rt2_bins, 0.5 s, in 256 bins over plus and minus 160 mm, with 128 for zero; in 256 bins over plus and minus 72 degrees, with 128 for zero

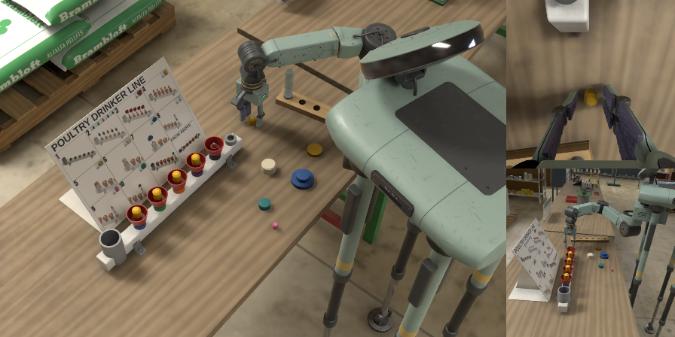R 624 78 30, 0 0 -100, 96 27 0, 43. Base. Camera -473 857 1528, 50 -35 -79, -58 -81 0

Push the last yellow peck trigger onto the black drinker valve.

0 128 128 127 128 128 128 230 128 128 128
